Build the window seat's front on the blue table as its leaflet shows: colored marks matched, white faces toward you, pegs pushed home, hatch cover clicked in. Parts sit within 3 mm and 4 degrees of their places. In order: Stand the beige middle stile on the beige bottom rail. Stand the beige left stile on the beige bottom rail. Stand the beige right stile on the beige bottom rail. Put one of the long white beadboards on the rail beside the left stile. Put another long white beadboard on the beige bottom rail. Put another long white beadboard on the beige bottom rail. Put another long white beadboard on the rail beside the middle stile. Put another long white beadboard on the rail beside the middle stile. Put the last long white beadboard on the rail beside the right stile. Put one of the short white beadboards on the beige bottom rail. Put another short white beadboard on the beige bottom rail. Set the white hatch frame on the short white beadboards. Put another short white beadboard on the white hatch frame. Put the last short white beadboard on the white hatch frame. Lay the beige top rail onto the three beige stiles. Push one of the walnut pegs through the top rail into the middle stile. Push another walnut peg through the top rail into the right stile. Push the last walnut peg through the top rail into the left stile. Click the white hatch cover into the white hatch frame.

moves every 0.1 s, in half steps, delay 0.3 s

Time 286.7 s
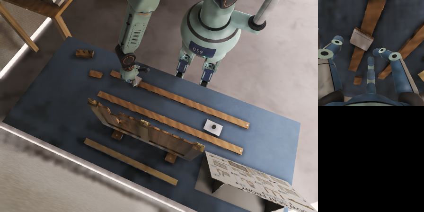C568 R468739387501600504451504413054t500423646i512507646m488507646e503598401

R504536500
R502524500
R500512500
hold
hold
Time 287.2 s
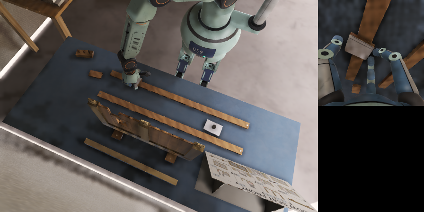C568 R469749387502600503451503413055t500422646i512507646m488507646e500606399

hold
Rt500513501
hold
Rt500513500
Rt500509499
Rt500514498m501499500
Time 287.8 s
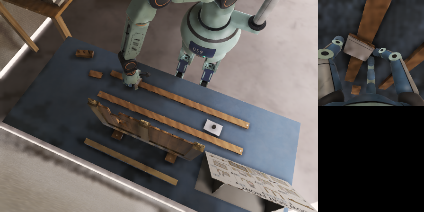C568 R469750387501600503451503413051t500428647i512507646m488507646e499607399

Rt500517497i499498500m501497500
Rt500517498i499495500m501495500
Rt500515500i499491499m502491499
Rt500513503i498487498m502487497
Rt500511505i498484496m503484495
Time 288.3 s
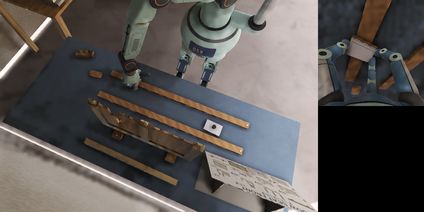C568 R469750387501600503451503413046t500440645i512511647m488511648e499607399

hold
hold
hold
hold
R500478500
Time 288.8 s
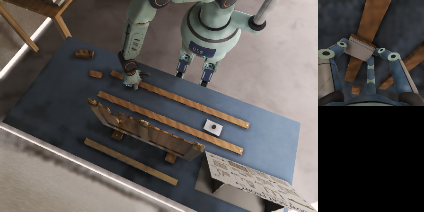C568 R469750387501600503451503413045t500435648i512506647m488506647e499607399

R498452496500500502500
R496428478495496514500
R498416460489492525500
R496404441482490536500
R495402431476488542500
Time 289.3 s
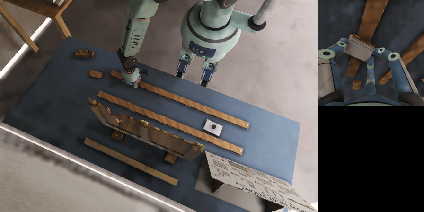C568 R468743386499600502451502413045t500434648i512505647m488505647e501603400

R493402427472488541500
R493400427470488541500
R493404427466490539500
R493404427462492536500
R491404427457494532500
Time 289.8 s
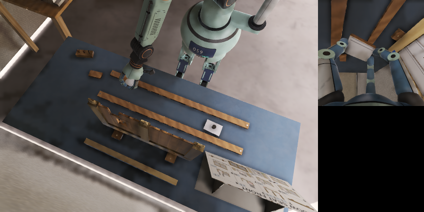C568 R466716368465592479466467412045t500434648i512505647m488505647e518582400

R489404429449494525500
R489406431444492518500
R489408431442488514500
R487406428439484510500
R487410430439482506500
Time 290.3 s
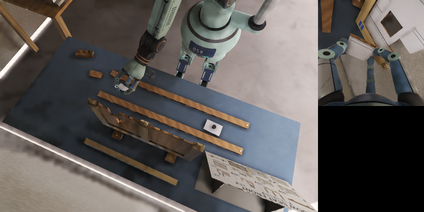C568 R463689347444562445486428432045t500434648i512505647m488505647e528572403

R486414434441478502500
R488426440448476501500
R490460455460480502500
R493496471472484501500
R493520485
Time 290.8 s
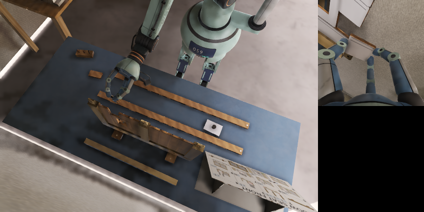C568 R461662327453519414497402479045t500434648i512505647m488505647e525573404

R496528496496498500500
R500518500498500500500
R500506502
hold
hold
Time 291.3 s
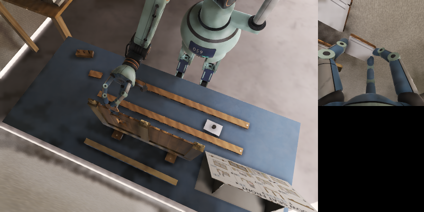C568 R460662321461504408498400496045t500434648i512505647m488505647e518582400

hold
hold
R496506502498496500500
R494512503496494500500
R494510503498496500500
hold
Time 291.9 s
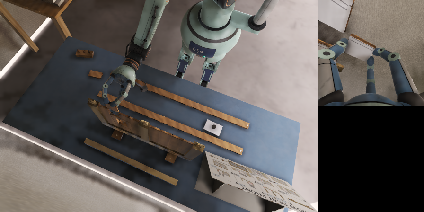C568 R460663321462503408499400497045t500434648i512505647m488505647e517583400

hold
hold
hold
hold
R502500500
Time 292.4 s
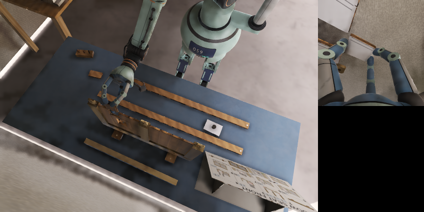C568 R459664322464502407498400498045t500434648i512505647m488505647e515585400

R502502500
R502506500
R500508500
R500510500
R500510500
R500508498
R500508498
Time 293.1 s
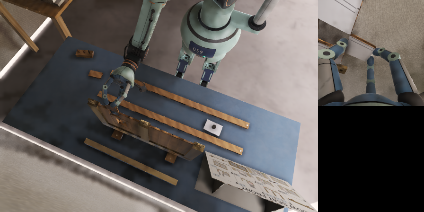C568 R459666322464502407498400498045t500434648i512505647m488505647e514586399

R502510500
R500508500
R500504500
hold
hold
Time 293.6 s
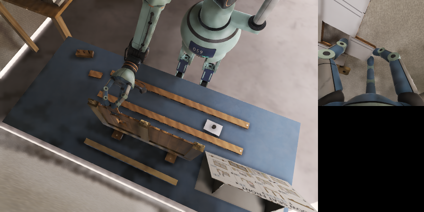C568 R459668322464502407498400498045t500434648i512505647m488505647e513587398

R500514500t500509498i499503499m500502500
R500528500t500512496i499504498m500504499
R500532500t500511496i499505498m500504499
R500526500t500513495i499500497m500500498
R500514500t500510499i499494498m501494498
R500506502t500507502i499487498m501487497
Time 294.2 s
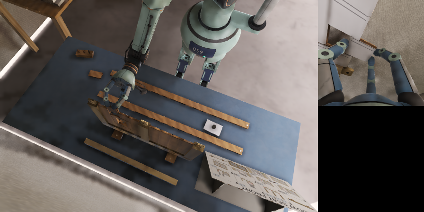C568 R459672322464502407498400498046t500437646i512509647m488509647e512590397

hold
hold
Rt500503503i500497501m501497501
Rt500490499i505502500m495502500
Rt500485498i508505500m492505500
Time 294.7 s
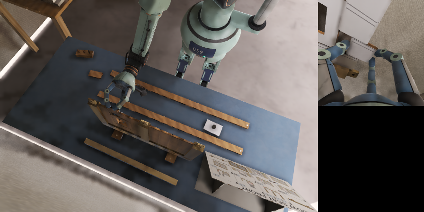C568 R459675322464502407498400498046t500438645i512509646m488509646e510593396

Rt500478494i508505499m492505499
Rt500494498i503503500m497503500
Rt500504499i498500500m502500500
Rt500510499i496498500m503498500
Rt500512500m503498500
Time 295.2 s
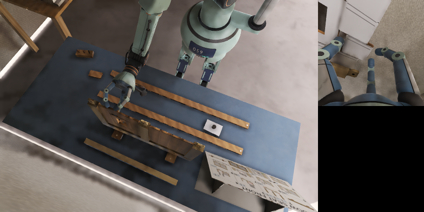C568 R459675322464502407498400498063t500424644i518511646m482511646e510593396

Rt500506501
Rt500499501
Rt500496501
hold
hold
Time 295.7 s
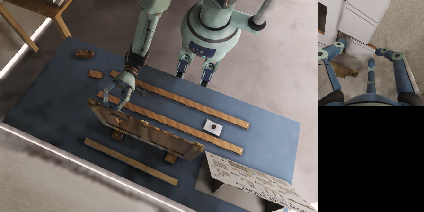C568 R459675322464502407498400498053t500434643i515511646m484511646e510593396

hold
hold
R500498500513498495500
R500496500525498488500
R502494502532500485500
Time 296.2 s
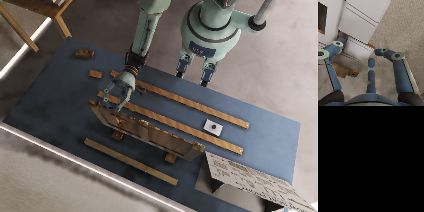C568 R459675322464502407498400498056t500430644i515511646m484510646e510593396

R504496502534500485500
R502510502527500489500t500503501i501500500
R500526500515500493500t500505502i501499501
R498528500506500497500t500506502m499499501
R500522500t500505502i501499501
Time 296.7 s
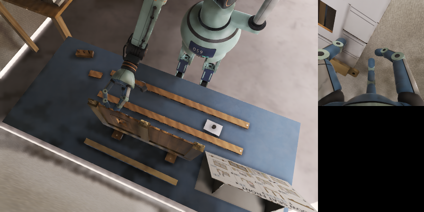C568 R460675322466526409489403477055t500430644i515510646m484510646e516582401

R500512500
R500504500t500502500
hold
Ri501499499m501498499
R500500502
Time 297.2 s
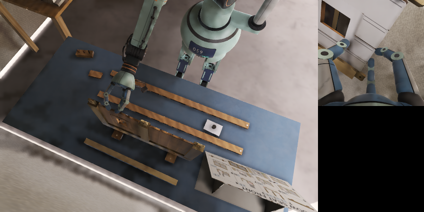C568 R460681322467533411486406470052t500437647i516510647m483510647e516584400

R505494511m501497498
R510488521
R517488536m500498499
R519490546m499501501
R515494536
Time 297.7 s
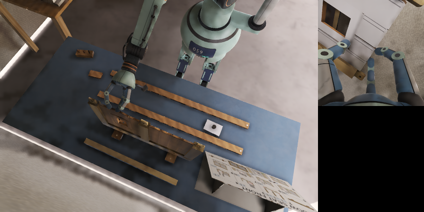C568 R460680324467533412486406470050t500438646i517509646m484508646e516583400

R507498515m499502501
Ri499501501
R500500500
R502500504
R501498506
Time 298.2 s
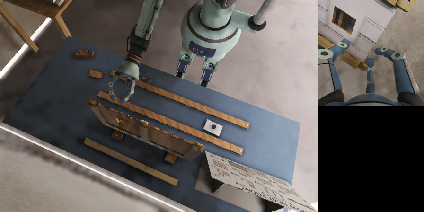C568 R464678332467533412486406470051t500438646i517509646m483509646e518579405

R501498508
R501500508
R501500506
hold
hold
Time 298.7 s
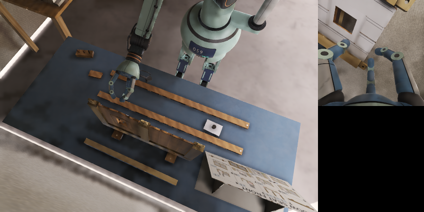C568 R464678333467533412486406470051t500438646i516510647m483509646e518578405

R498498484504502500500
R495498467508504501500
R495510465508506499500
R497520472506504499500
R498526484
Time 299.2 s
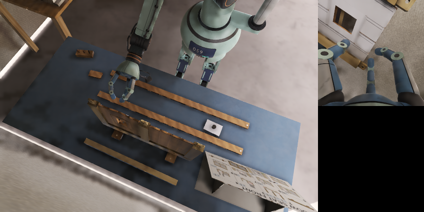C568 R464678332466535412486406468051t500438646i516510647m483509646e518578405

R499524494
R500514500
hold
hold
R498500498
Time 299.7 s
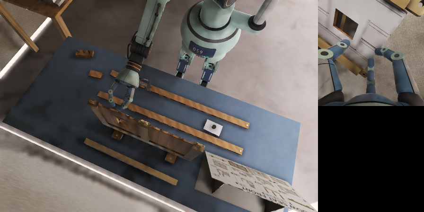C568 R463683327465538415485408465051t500438646i516510647m483509646e518581401

R496500496
R497500494
R497500494
R498500496500500502500
R498498496
R500486500
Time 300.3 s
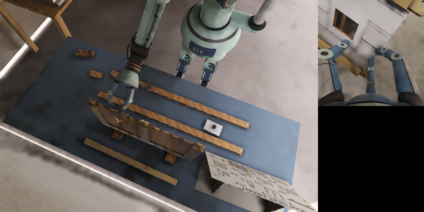C568 R463683326465538415485407465051t500438646i516510647m483509646e518581400

R503470506
R503462506
R502464502
R500478500
hold
